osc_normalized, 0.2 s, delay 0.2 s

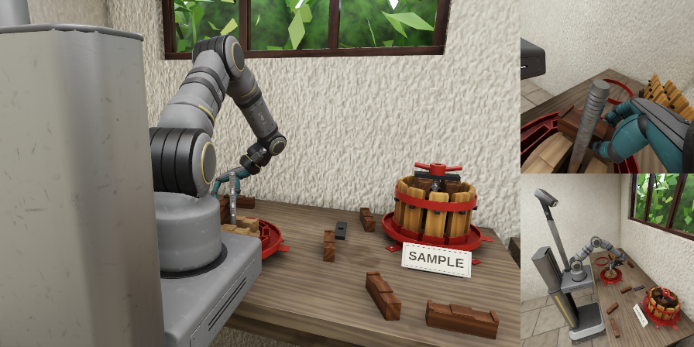R 411 101 120, -42 -2 -91, -5 100 0, 22, tips 11 21 104, 19 55 105, 6 55 105. Base. Camera -389 -309 444, 90 34 -26, 36 -93 0

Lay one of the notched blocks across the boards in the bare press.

[0.002, -0.003, -0.037, 0.000, 0.000, 0.000, 0.82, 0.000, 0.000, 0.000, 0.000, 0.000, 0.000, 0.000, 0.000, 0.000, 0.000, 0.000, 0.000]
